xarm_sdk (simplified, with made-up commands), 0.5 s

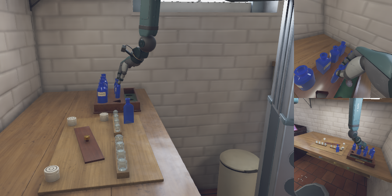R 595 -197 919, 35 26 -90, 59 -81 0, 5, tips 15 32 125, 15 61 126, 7 44 72. Camera 145 840 1159, 28 -92 -28, -96 -29 0
arm.set_servo_cartesian([595.1, -196.7, 919.2, -180.0, -26.1, 36.2])
arm.set_gripper_position(47)
arm.move_thumb(15.2, 31.8, 124.6)
arm.move_index(15.5, 60.5, 125.8)
arm.move_middle(6.6, 43.7, 72.2)

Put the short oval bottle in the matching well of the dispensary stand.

arm.set_servo_cartesian([598.6, -189.2, 903.9, -180.0, -26.1, 36.7])
arm.set_gripper_position(17)
arm.move_thumb(15.3, 33.5, 124.0)
arm.move_index(16.1, 58.7, 125.8)
arm.move_middle(6.5, 43.6, 72.0)
